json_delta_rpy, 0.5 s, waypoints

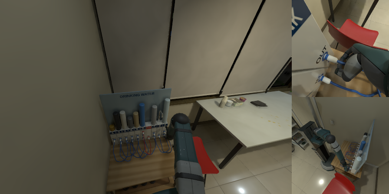R 630 -164 828, 48 47 -74, -1 -84 -54, 0, tips 18 37 106, 19 53 108, 7 44 63. Camera 27 156 1775, 83 -16 -54, -19 -98 0

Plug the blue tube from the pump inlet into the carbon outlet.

{"arm": {"position": {"x": 18.7, "y": -3.7, "z": 3.4}, "rotation": {"roll": 0.0, "pitch": -0.1, "yaw": 0.5}, "thumb": {"thumb_x": 1.3, "thumb_y": 12.9, "thumb_z": -7.3}, "index": {"index_x": 3.1, "index_y": -13.7, "index_z": -8.8}, "middle": {"middle_x": 0.0, "middle_y": 0.8, "middle_z": -0.8}}}
